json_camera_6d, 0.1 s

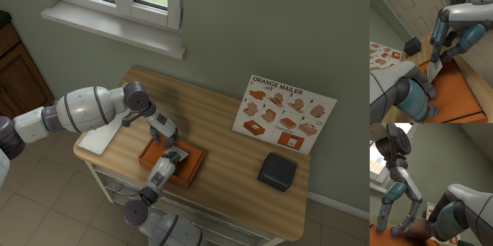R -41 128 958, 37 -29 88, 49 -75 -45, 0, tips 21 48 153, 25 63 155, 9 56 78. L -93 76 1045, -12 54 83, -95 -30 6, 15, tips 21 -40 154, 30 -75 154, 6 -76 154. Base. Camera 1823, 6 -57 -82
{"right": {"position": [-0.041, 0.128, 0.958], "rotation": [-0.791, -0.596, 0.135, 0.487, -0.749, -0.450], "gripper": 0.000, "thumb": [0.021, 0.048, 0.153], "index": [0.025, 0.063, 0.155], "middle": [0.009, 0.056, 0.078]}, "left": {"position": [-0.093, 0.076, 1.045], "rotation": [-0.278, 0.787, -0.550, -0.954, -0.295, 0.059], "gripper": 0.015, "thumb": [0.021, -0.040, 0.154], "index": [0.030, -0.075, 0.154], "middle": [0.006, -0.076, 0.154]}, "base": [0.000, 0.000, 0.000]}

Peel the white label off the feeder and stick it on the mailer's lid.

{"right": {"position": [-0.038, 0.123, 0.958], "rotation": [-0.792, -0.596, 0.130, 0.483, -0.742, -0.464], "gripper": 0.000, "thumb": [0.024, 0.063, 0.148], "index": [0.028, 0.049, 0.149], "middle": [0.009, 0.056, 0.078]}, "left": {"position": [-0.095, 0.079, 1.051], "rotation": [-0.277, 0.787, -0.551, -0.953, -0.300, 0.050], "gripper": 0.018, "thumb": [0.021, -0.039, 0.153], "index": [0.030, -0.081, 0.156], "middle": [0.005, -0.076, 0.155]}, "base": [0.000, 0.000, 0.000]}
